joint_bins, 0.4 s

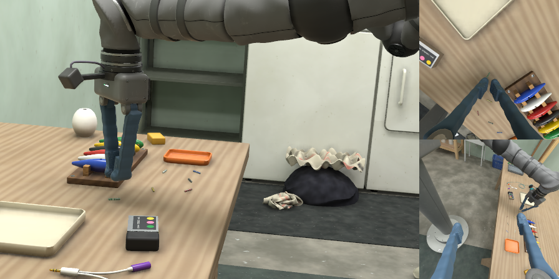R joints 21 50 4 122 -110 118 -105, 396 -222 308, 2 79 -61, 91 24 34, 124. L joints 69 5 -70 41 96 -104 -73, 678 85 47, 0 0 -100, 65 -76 0, 5. Camera 439 1130 362, 9 -97 -23, -99 -10 6

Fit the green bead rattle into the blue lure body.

128 128 128 128 128 128 128 255 126 126 131 120 123 132 67 16
